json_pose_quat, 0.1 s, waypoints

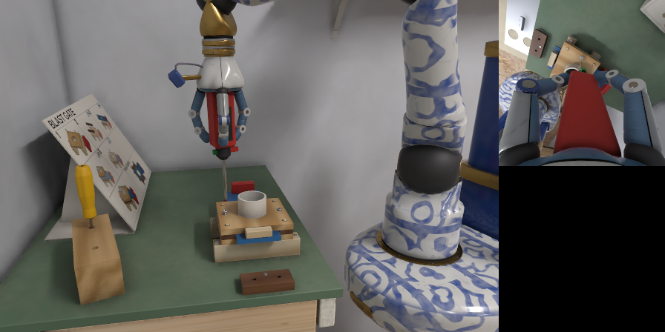R 408 -180 1074, 1 1 -100, -25 -97 -1, 41, tips 0 -27 144, 27 16 146, -24 12 145. Base. Camera 639 493 1248, -37 -87 -31, -92 40 -1
{"arm": {"position": [0.408, -0.180, 1.074], "rotation": [0.005, -0.992, 0.125, -0.003], "gripper": 0.041, "thumb": [0.000, -0.027, 0.144], "index": [0.027, 0.016, 0.146], "middle": [-0.024, 0.012, 0.145]}, "base": [0.000, 0.000, 0.000]}

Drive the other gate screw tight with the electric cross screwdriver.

{"arm": {"position": [0.408, -0.180, 1.064], "rotation": [0.006, -0.993, 0.116, -0.007], "gripper": 0.027, "thumb": [0.000, -0.005, 0.135], "index": [-0.006, -0.002, 0.127], "middle": [0.005, -0.003, 0.127]}, "base": [0.000, 0.000, 0.001]}
